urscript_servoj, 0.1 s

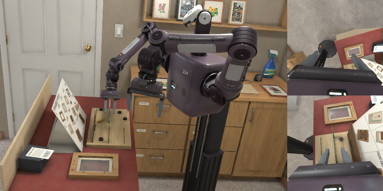R joints 41 111 -82 116 -28 28 38, 307 -394 162, 25 52 -81, 89 -45 -1, 38. L joints 160 30 -136 111 -70 52 -160, 424 181 469, 0 0 -100, 70 -71 0, 110. Torso joints 873. Base. Camera 985 1108 1020, -47 -78 -41, -88 47 9
servoj([0.7213, 1.9454, -1.4376, 2.0314, -0.4874, 0.4970, 0.6592]) # right
rq_move(167) # right
servoj([2.7973, 0.5273, -2.3742, 1.9359, -1.2191, 0.9119, -2.7901]) # left
rq_move(0) # left
set_torso([0.873])
set_base([0.000, 0.000, 0.0000])

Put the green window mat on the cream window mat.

servoj([0.7054, 1.9349, -1.4271, 2.0198, -0.5040, 0.4960, 0.6071]) # right
servoj([2.7987, 0.5294, -2.3747, 1.9378, -1.2196, 0.9116, -2.7905]) # left
